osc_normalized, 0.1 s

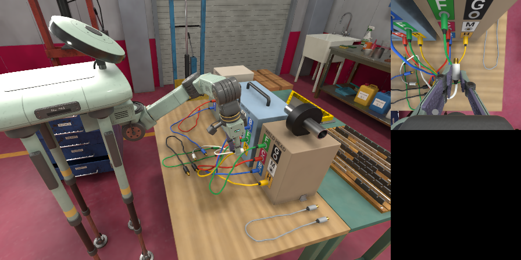R 488 -453 1059, 25 -6 -97, -27 -96 -1, 17. Base. Camera 63 -882 1549, 41 71 -57, 86 -50 0

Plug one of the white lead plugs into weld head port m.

[0.090, -0.086, -0.022, -0.004, -0.019, 0.002, 1.00, 0.000, 0.000, 0.000]
